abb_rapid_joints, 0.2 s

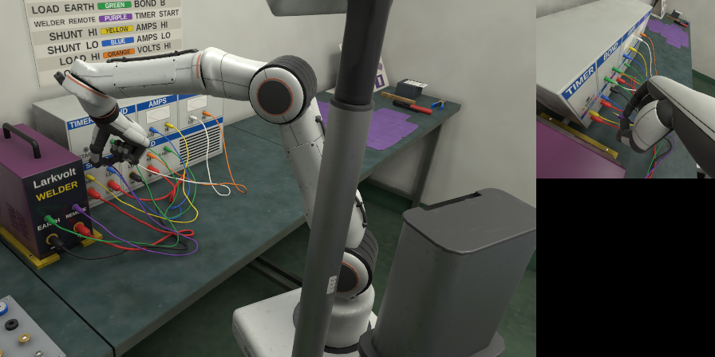R joints -43 20 83 -57 85 97, 604 354 175, 19 29 -94, 45 -87 -18, 0, tips 26 53 155, 26 78 157, 9 64 89, -14 61 79, -31 60 71. Torso joints 410. Base. Camera -440 486 717, 75 -44 -49, -47 -88 8
MoveAbsJ [-42.8,20.3,83.4,-56.5,85.3,96.9], vmax, fine, tool0;
g_MoveTo 0.0;
Set_thumb [25.6,52.7,154.7];
Set_index [26.4,77.6,156.7];
Set_middle [9.5,64.1,88.8];
Set_ring [-14.0,61.5,78.8];
Set_little [-31.2,59.5,71.3];
Set_torso [409.7];
Set_base [0.0,0.0,0.0];

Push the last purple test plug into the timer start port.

MoveAbsJ [-41.9,24.5,77.5,-56.6,86.4,94.5], vmax, fine, tool0;
Set_thumb [28.1,65.3,148.5];
Set_index [28.3,67.1,150.6];
Set_middle [9.5,64.1,89.0];
Set_ring [-14.4,61.7,79.2];
Set_little [-30.9,60.3,71.6];
Set_base [0.1,0.0,0.0];
